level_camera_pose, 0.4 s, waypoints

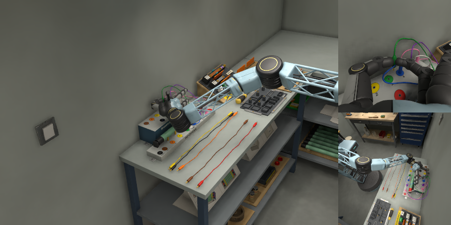R -96 947 1665, -30 11 95, 95 0 30, 3, tips 0 -15 158, 30 124 158, 0 11 161, -30 126 156. Base. Camera 1099, -4 52 85, 100 7 0
R476737666470511595595500530003t500500500i500500500m500500500r500500500 B500500500

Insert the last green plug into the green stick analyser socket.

R474740662484511598599500516000t500518488i500502498m500471478
